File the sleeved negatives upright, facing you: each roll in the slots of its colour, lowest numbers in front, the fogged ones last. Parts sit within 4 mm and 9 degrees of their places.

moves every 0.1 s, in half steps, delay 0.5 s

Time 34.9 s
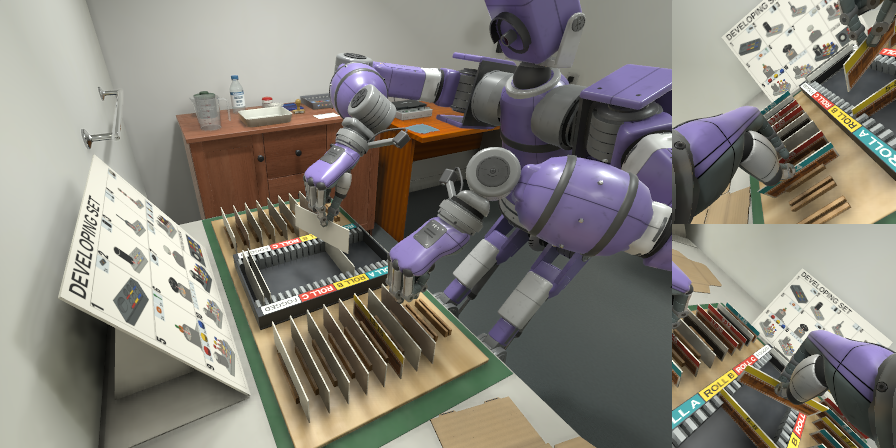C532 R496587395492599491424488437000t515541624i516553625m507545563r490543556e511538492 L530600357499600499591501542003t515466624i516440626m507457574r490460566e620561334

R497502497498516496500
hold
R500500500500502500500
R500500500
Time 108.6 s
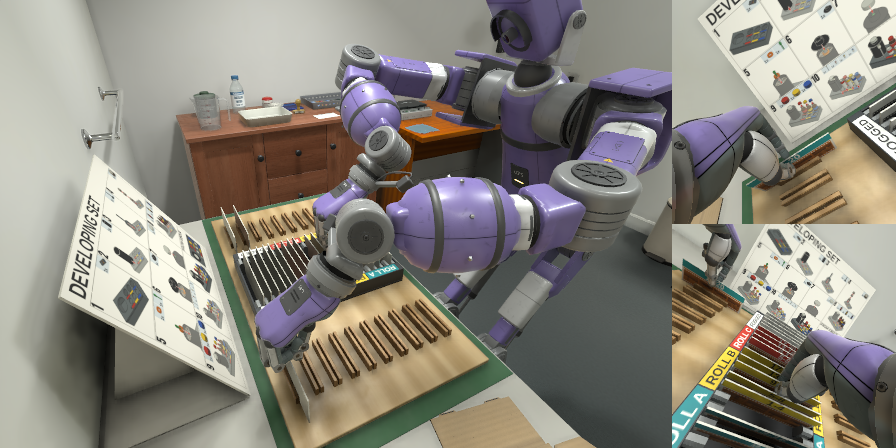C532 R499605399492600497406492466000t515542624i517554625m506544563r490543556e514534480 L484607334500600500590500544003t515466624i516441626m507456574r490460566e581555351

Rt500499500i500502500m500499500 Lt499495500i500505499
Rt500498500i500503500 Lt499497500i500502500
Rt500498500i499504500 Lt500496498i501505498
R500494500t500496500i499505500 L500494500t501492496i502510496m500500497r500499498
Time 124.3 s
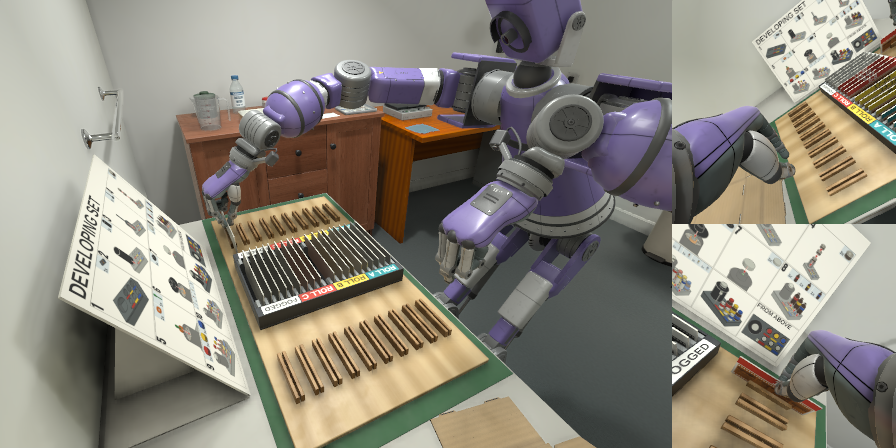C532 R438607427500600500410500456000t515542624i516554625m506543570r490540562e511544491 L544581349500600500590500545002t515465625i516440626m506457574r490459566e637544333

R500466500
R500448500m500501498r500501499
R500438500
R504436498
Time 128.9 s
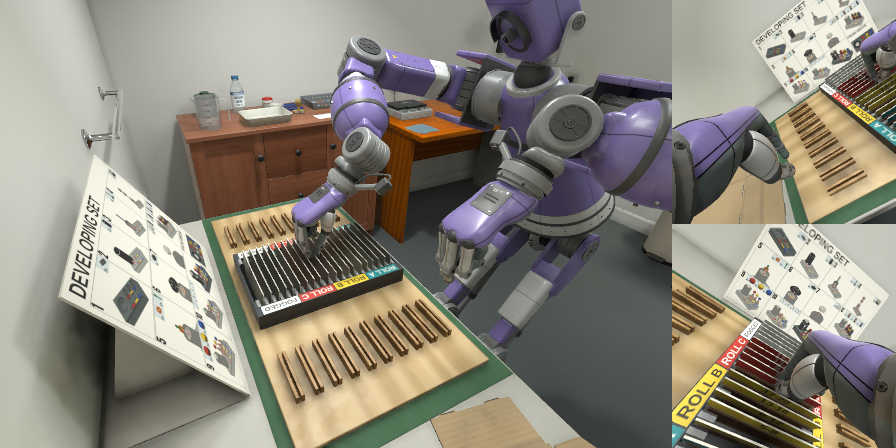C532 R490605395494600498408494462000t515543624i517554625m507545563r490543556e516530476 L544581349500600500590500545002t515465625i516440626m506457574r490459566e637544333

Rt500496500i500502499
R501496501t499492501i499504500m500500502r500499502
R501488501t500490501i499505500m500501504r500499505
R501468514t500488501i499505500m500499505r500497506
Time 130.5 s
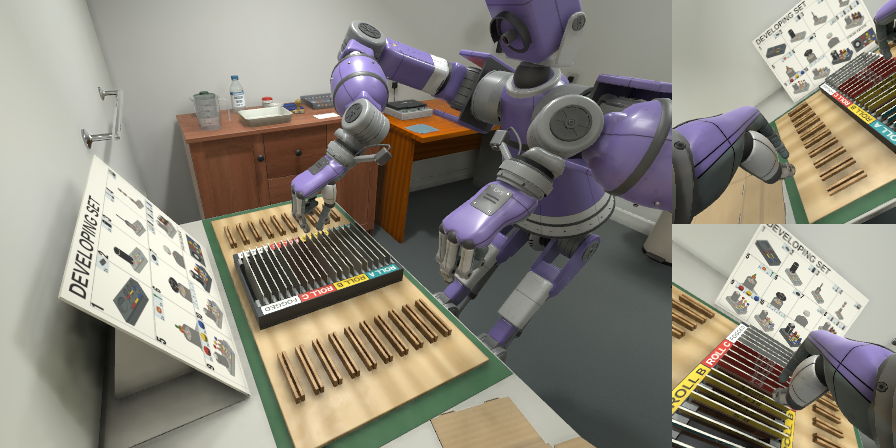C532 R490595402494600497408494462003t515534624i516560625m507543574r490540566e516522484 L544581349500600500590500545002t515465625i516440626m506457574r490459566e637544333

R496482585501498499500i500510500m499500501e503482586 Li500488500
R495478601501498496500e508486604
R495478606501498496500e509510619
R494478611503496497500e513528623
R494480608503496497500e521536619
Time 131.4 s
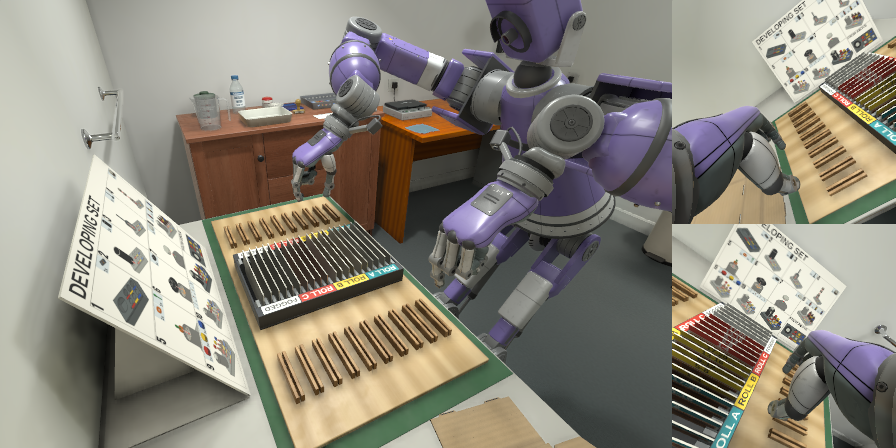C532 R488589429497600498409496459030t515516624i515578625m506543574r490540566e517521511 L544581349500600500590500545029t515483625i515423626m506457574r490459566e637544333

R496488567
R497490545501498499500
R498494523
R499498507
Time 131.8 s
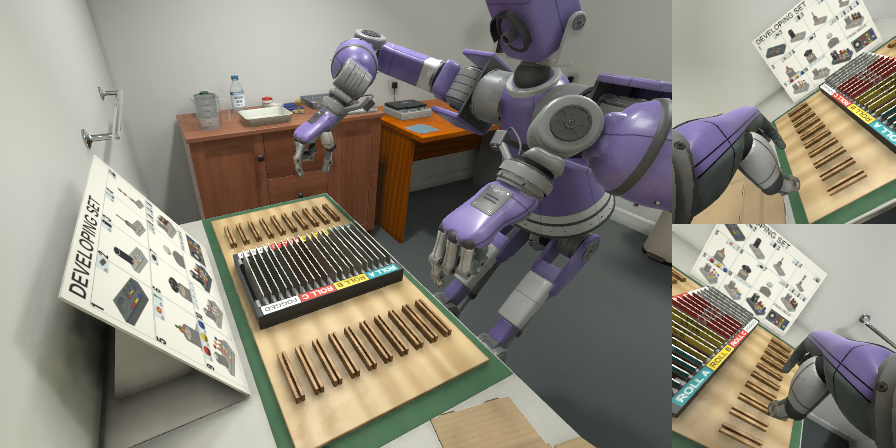C532 R488584452499600499410499457030t515516624i515578625m506543575r490540566e523528535 L545581349500600501590500545029t515484625i515423626m506457574r490459566e637544333

hold
hold
hold
hold
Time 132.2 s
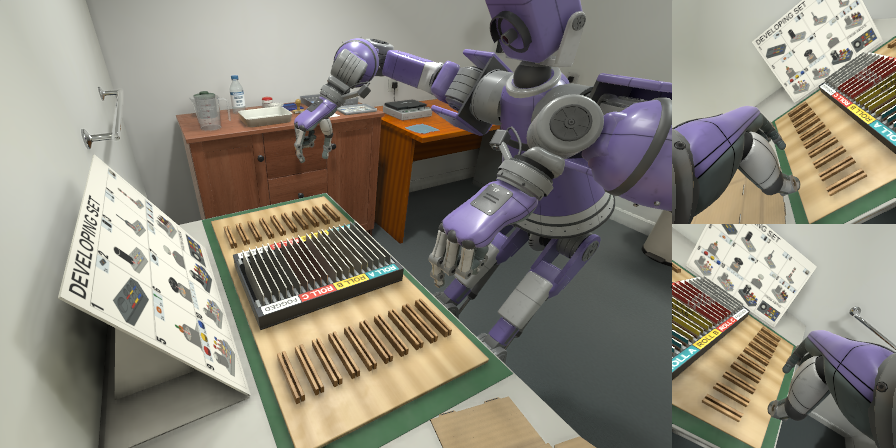C532 R487581465500600500410500456030t515516624i515578625m506543575r490540566e531535548 L545581349500600500590500545029t515484625i515423626m506457574r490459566e637544333

hold
hold
hold
hold
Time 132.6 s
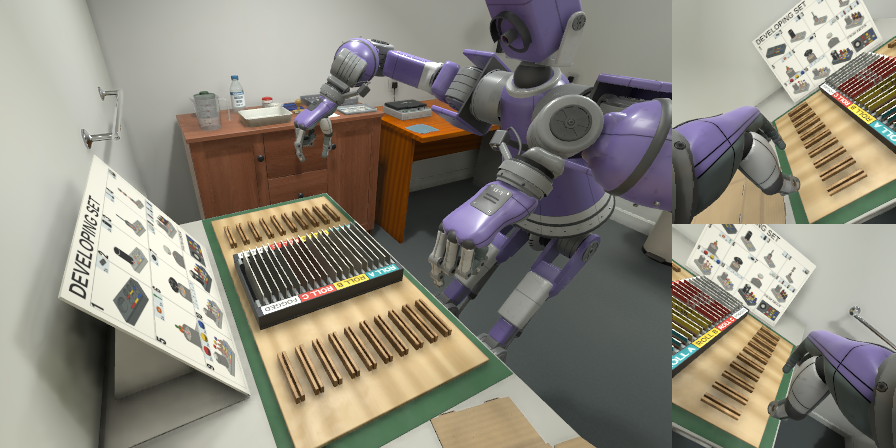C532 R487581466500600500410500456030t515516624i515578625m506543575r490540566e532535549 L544581349500600500590500545029t515484625i515423626m506457574r490459566e637544333

hold
hold
hold
hold
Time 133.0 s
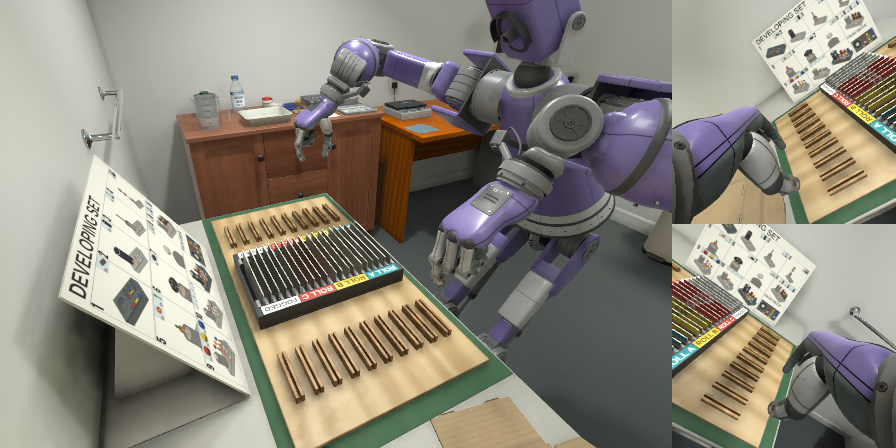C532 R487581466500600500410500456030t515516624i515578625m506543575r490540566e532535549 L544581349500600500590500545029t515484625i515423626m506457574r490459566e637544333

hold
hold
hold
hold
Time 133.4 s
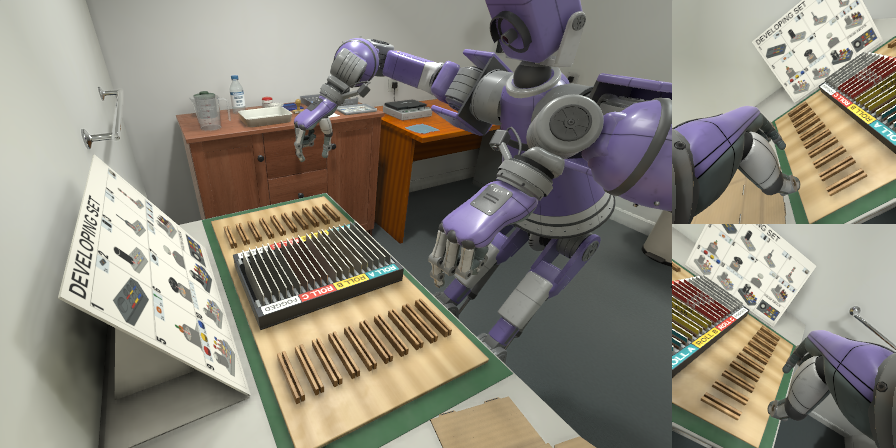C532 R487581466500600500410500456030t515516624i515578625m506543575r490540566e532535549 L544581349500600500590500545029t515484625i515423626m506457574r490459566e637544333

done
